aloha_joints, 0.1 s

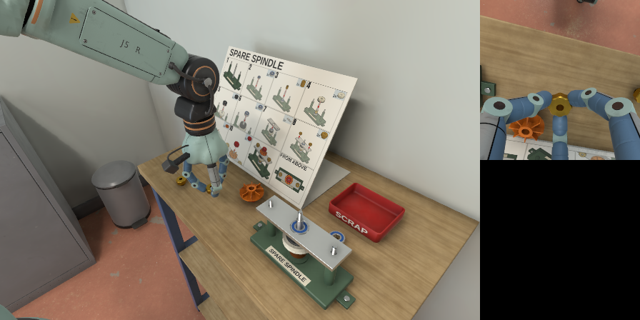R joints -3 7 110 -1 52 -69, 405 23 69, -1 0 -100, 29 96 -1, 21, tips 0 -19 145, 17 9 145, -16 9 145. Torso joints 173. Base. Camera 183 -404 486, 47 65 -59, 77 -63 -9
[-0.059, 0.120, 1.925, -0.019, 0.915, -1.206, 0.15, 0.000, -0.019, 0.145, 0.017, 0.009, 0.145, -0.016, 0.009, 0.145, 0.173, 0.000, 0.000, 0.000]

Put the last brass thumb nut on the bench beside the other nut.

[-0.144, 0.154, 1.975, -0.038, 0.833, -0.795, 0.05, 0.000, -0.007, 0.140, 0.002, 0.000, 0.137, -0.003, 0.001, 0.138, 0.173, 0.000, 0.000, 0.000]
